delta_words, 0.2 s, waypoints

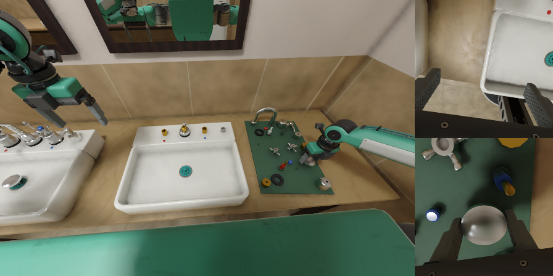R 485 580 339, 1 100 0, 100 -1 8, 55. L -362 278 289, -1 100 0, 100 1 8, 110. Base. Camera 629, 0 77 64, 100 0 0

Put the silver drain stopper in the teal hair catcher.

R up 11 tipaway 0 close 10 L left 1 tipaway 0 B500500500
